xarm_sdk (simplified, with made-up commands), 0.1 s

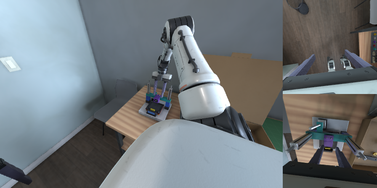R 298 -658 176, 0 20 -98, -100 2 1, 50. L 479 95 192, 0 0 -100, 0 -100 0, 128. Base. Head -60 34. Camera 114 -77 590, 41 -72 -57, -87 -50 0
right.set_servo_cartesian([297.6, -658.3, 175.9, 179.7, 11.3, -91.4])
right.set_gripper_position(332)
left.set_servo_cartesian([479.2, 94.8, 191.7, 180.0, 0.0, 0.0])
left.set_gripper_position(850)
base.move(0.0, 0.0, 0.0)
head.move(-60.2, 34.4)

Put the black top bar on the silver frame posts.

right.set_servo_cartesian([261.1, -643.1, 179.9, 179.2, 10.3, -101.0])
right.set_gripper_position(305)
left.set_servo_cartesian([479.1, 94.7, 192.1, 180.0, 0.0, 0.0])
base.move(-0.2, 0.0, 0.0)
head.move(-60.1, 34.4)
